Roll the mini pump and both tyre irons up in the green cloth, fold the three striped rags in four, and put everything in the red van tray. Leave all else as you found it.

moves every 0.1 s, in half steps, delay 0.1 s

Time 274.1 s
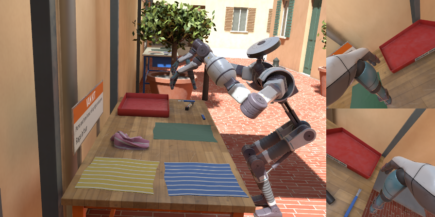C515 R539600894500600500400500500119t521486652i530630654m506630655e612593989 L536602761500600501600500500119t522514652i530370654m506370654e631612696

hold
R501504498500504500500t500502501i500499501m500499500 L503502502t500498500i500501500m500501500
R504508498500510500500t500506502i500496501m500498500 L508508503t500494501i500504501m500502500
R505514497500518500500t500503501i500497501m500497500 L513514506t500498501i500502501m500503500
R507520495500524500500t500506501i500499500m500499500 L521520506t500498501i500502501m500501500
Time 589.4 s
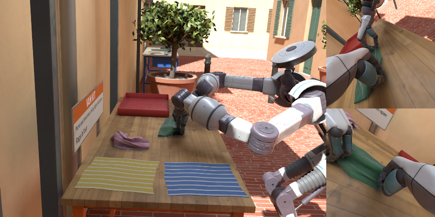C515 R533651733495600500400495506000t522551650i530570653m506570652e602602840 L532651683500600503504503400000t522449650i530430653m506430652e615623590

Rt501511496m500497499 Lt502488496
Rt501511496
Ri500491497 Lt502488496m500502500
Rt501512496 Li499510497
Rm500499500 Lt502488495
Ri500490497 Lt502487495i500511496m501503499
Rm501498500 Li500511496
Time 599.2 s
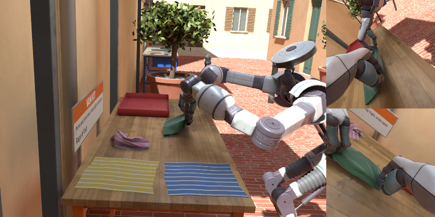C515 R542636736496600500400496495000t523553651i530570654m506566652e606594847 L542634682500600503504503400000t522448651i530430653m507431653e619616584

R510530500 L506536499
R504530501 L503534500
R502532501 L500536500
R502532501 L498536499
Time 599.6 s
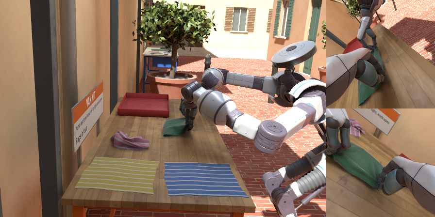C515 R543643736496600500400496495000t523553651i530570654m506566652e607598848 L543642682500600503504503400000t522448651i530430653m507431653e621620583

R500530500 L498536499
R497530500 L498536499
R497524500e500506500 L497528500
R497516500 L496518499e502502497
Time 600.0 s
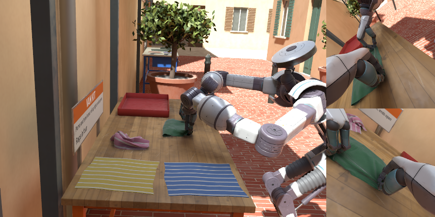C515 R543649736497600500400497495000t523553651i530570654m506566652e607601848 L543649682500600503504503400000t522448651i530430653m507431653e622623583

R499508502 L498510499
hold
hold
hold
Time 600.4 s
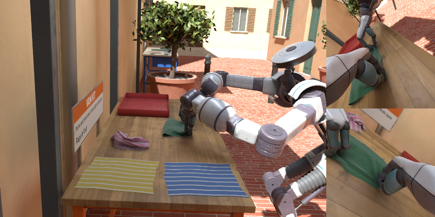C515 R543650736496600500400496495000t523553651i530570654m506566652e607601848 L543650682500600503504503400000t522448651i530430653m507431653e622623583

R500500500
hold
hold
hold
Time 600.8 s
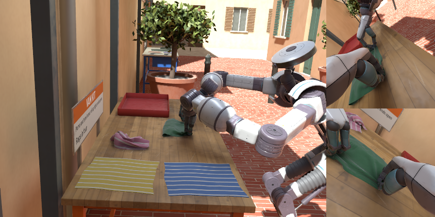C515 R543650736496600500400496495000t523553651i530570654m506566652e607601848 L543651682500600503504503400000t522448651i530430653m507431653e622623583

hold
hold
hold
R504500501t501509497i499490497m500499500 L501500496t501490497i500509497m500502499
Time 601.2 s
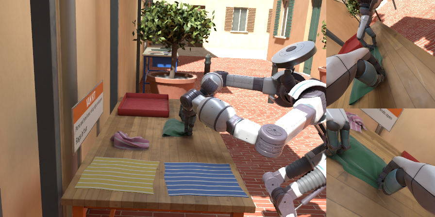C515 R543650736496600500400496495000t523553651i530570654m506566652e607601848 L543650682500600503504503400000t522448651i530430653m507431653e622623583

R507500501t500507498i499492497m500500501 L500500490t501492498i500507498
R509500502t500503499i499494498m500502501 L500500484t501497499i500504499m499500500
R512500501t499496501i500498499m500504501 L500500480t500504501i500501500m499499500
R513500503t499488502i500505500m500509501 L500500480t500512502i500494501m500496500
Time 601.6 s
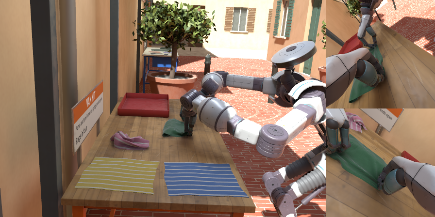C515 R545650736496600500400496495000t522551651i530570654m506568653e607601849 L543650679500600504504504400000t521449651i530430654m506426655e623623582

R513500503t499492502i500502500m500504501 L502500481t500509502i500496501m500501500
R512500501t500491501i500506501m500505501 L501500486t500509501i500494500m500497500
R510500500t500496501i500502501m500502501 L500502487i500499500m500499500
R507500501t500493500i500505500m500505500 L500502490t500508501i500496500m500496500
